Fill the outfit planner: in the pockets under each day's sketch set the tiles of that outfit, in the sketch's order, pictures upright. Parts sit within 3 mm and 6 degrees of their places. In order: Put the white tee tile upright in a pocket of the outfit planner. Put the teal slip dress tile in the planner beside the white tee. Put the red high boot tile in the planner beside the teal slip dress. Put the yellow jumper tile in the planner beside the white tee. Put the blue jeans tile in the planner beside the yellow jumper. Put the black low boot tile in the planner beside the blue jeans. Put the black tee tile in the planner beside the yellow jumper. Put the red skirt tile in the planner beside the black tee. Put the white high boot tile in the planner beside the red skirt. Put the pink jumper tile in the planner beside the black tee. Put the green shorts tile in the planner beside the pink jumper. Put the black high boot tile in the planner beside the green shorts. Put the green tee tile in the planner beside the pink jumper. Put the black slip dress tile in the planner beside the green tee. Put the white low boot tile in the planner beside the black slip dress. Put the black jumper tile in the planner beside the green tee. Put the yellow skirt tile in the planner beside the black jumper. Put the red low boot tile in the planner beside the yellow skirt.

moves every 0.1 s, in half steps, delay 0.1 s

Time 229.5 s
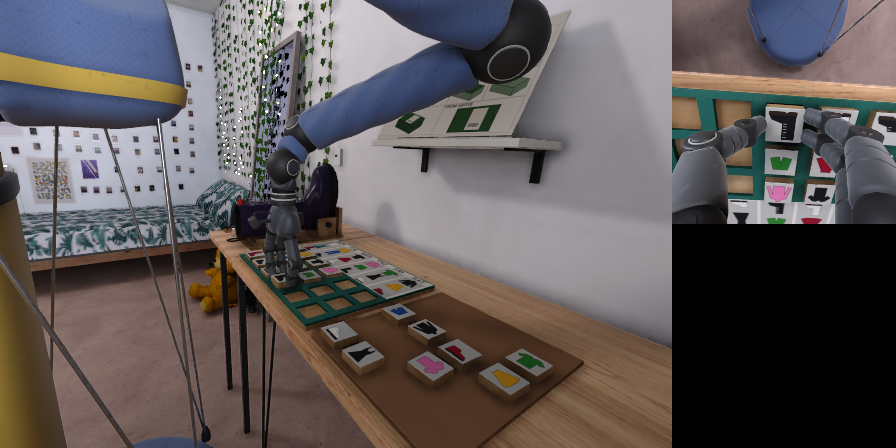C514 R470578426500600500446500584044t500467676i515533678m485533678e561457381

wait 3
R498500500
hold
R498500498
hold
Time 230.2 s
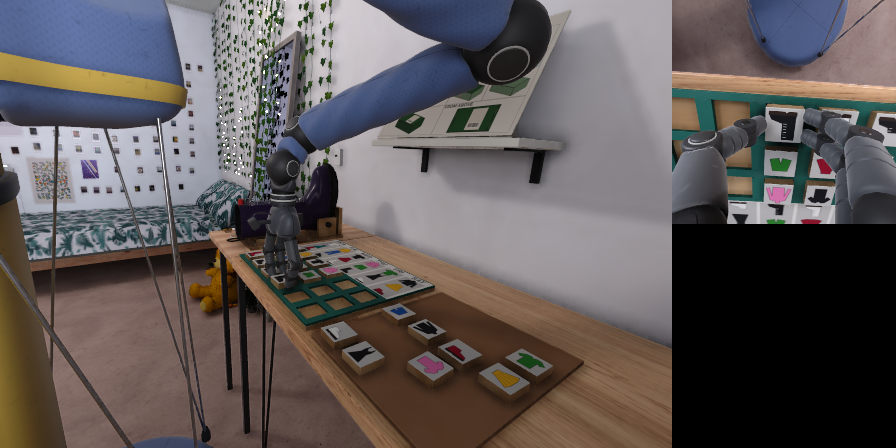C514 R470578426500600500446500584044t500467676i515533678m485533678e562457380

hold
hold
R498500500
Rt500511497i500491498m500491498
Rt500501500i500499500m500499500
Rt500499500i500502500m500502500
Rt500498500i500503500m500503500
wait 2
R498492500t500499500
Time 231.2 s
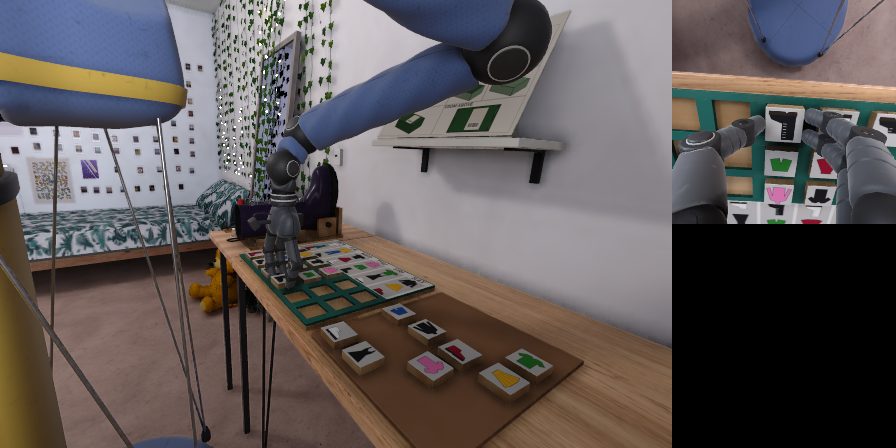C514 R470578426500600500446500584049t500464676i515536678m485535678e562457380

R498480500i500501500
R508466494e514470489
R527456481t500499500e524456461
R552460463e530450416
